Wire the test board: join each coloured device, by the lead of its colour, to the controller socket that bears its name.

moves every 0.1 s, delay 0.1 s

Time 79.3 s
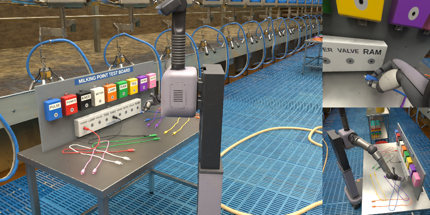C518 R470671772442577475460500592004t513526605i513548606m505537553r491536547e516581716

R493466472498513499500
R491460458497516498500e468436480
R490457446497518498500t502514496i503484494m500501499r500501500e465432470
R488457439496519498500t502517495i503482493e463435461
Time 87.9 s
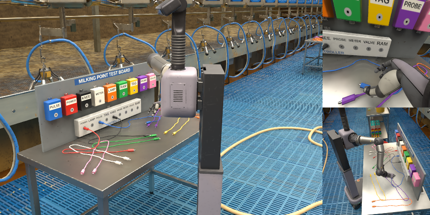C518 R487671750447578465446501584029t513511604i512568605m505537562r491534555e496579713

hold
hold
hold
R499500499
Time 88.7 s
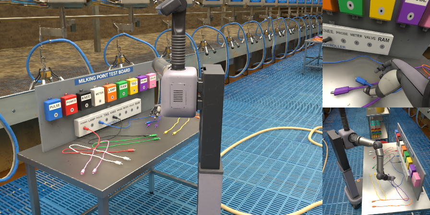C518 R487673750448578464444500583026t513513604i512565606m505537562r491534555e498581713

R492504493t500506500i500494500
R491506493t500509498i501491498m500500499r500500499
R490506493500499500500t500502500i500497500m500500501r500500501
R490505493t500502500m500500501
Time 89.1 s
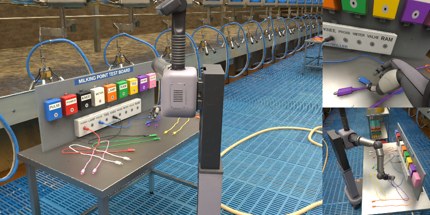C518 R483676748448577464443500582011t513523604i513555605m505537562r491534555e498581713

R491505492i500498500m500500501r500500501
R490506492501499500500t501513496i502486495m500500498r500500498
R492507493t500501500i499500500m500500499r500500499
R494508496t501505499i501495499
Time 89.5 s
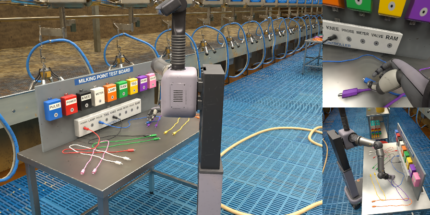C518 R480678746449578464442500581000t513529602i514547603m505537561r491534555e497582713

R497509498t500495502i499508502m500500501r500500501
R498508498
R499506498t499496501
R499504498
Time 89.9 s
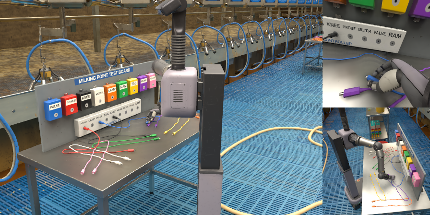C518 R479681745449578464442499581008t513525604i513554605m505537562r491534555e499584714

R499502498
hold
hold
Rt499501500i500499500
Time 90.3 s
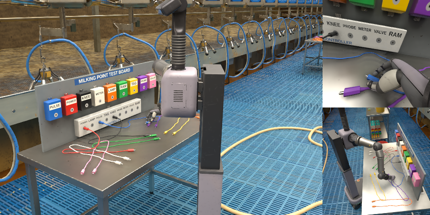C518 R479681745449578464442499581009t514525604i513555605m505537562r491534555e499584714

Rt500506499i501494499m500500499r500500499
Rt500511497i501489497m500500497r500500497
Rt501518494i503483494
Rt501522491i503480491m500500497
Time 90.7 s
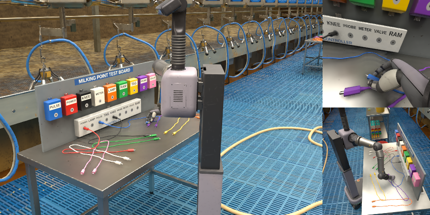C518 R479681745449578464442499581003t514528603i514551604m505537560r491534553e499584714

Rm500500497r500500498
Ri501480491r500500498
Ri497481491m500500497r500500498
Rr500500498
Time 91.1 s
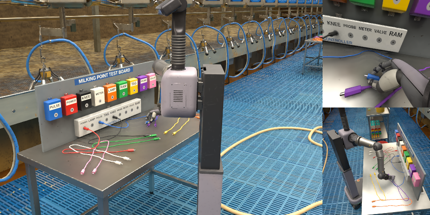C518 R479681745449578464442500581002t514529603i515551604m505537557r491534551e499584714

R500499500i502480491m500500498r500500498
R500495500t501521491m500500498r500501498
R500490499
R499483499t501514495i502486495m500501498r500501498
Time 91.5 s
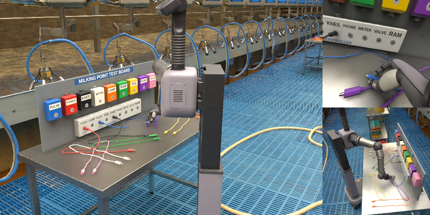C518 R479680745449578463442500581002t513529603i513551604m506537554r491534549e498583713

R500478499t501508498i502493498
R499476499500500500500r500501499
R500480499
R500488499r500501499
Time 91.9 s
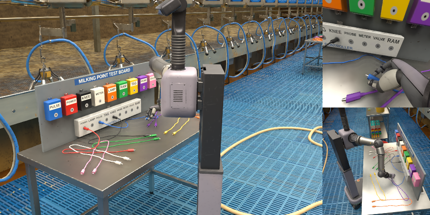C518 R479672745449578464442500581004t513528604i514551605m505538553r491536547e493578711

Rt501510497i500491497
hold
hold
hold
